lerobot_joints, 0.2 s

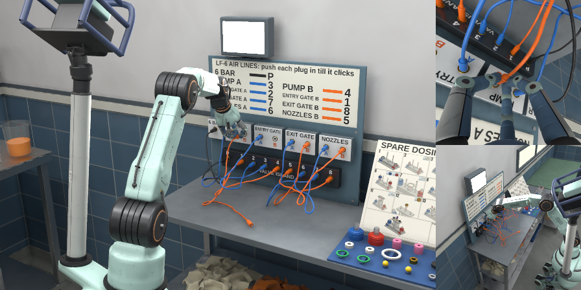R joints -27 26 73 -16 41 -71, 630 280 1082, 53 14 -83, -25 97 0, 5, tips 0 -22 144, 2 1 145, -7 0 147. Torso joints 230. Base. Camera -728 -995 1677, 67 67 -32, 70 -71 -3
{"j1.pos": -26.7, "j2.pos": 25.8, "j3.pos": 72.9, "j4.pos": -15.7, "j5.pos": 40.5, "j6.pos": -70.6, "grip.pos": 3, "thumb_x.pos": 0.0, "thumb_y.pos": -21.7, "thumb_z.pos": 144.0, "index_x.pos": 2.3, "index_y.pos": 1.2, "index_z.pos": 145.3, "middle_x.pos": -6.6, "middle_y.pos": -0.2, "middle_z.pos": 147.0, "t1.pos": 229.6, "forward.pos": 0.0, "left.pos": 0.0, "turn_left.pos": 0.0}

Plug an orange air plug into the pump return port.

{"j1.pos": -26.6, "j2.pos": 26.0, "j3.pos": 72.6, "j4.pos": -15.4, "j5.pos": 40.7, "j6.pos": -70.9, "grip.pos": 19, "thumb_x.pos": 0.0, "thumb_y.pos": -1.2, "thumb_z.pos": 134.0, "index_x.pos": -26.7, "index_y.pos": -15.3, "index_z.pos": 118.8, "middle_x.pos": 26.9, "middle_y.pos": -15.7, "middle_z.pos": 117.5, "t1.pos": 229.6, "forward.pos": 0.0, "left.pos": 0.0, "turn_left.pos": 0.0}
